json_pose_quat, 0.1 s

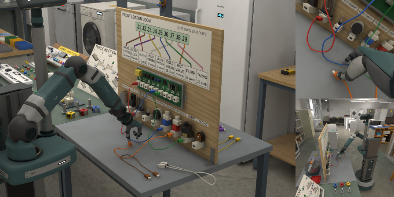R -14 646 37, -20 4 -98, 19 98 0, 19, tips 15 23 124, 15 71 126, 7 44 74. Base. Camera 1567 -770 995, -68 65 -33, 69 72 -1
{"arm": {"position": [-0.014, 0.646, 0.037], "rotation": [0.103, -0.096, -0.990, -0.008], "gripper": 0.019, "thumb": [0.015, 0.023, 0.124], "index": [0.015, 0.071, 0.126], "middle": [0.007, 0.044, 0.074]}, "base": [0.000, 0.000, 0.000]}

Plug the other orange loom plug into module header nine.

{"arm": {"position": [-0.014, 0.647, 0.034], "rotation": [0.104, -0.095, -0.990, -0.009], "gripper": 0.018, "thumb": [0.015, 0.024, 0.124]}}
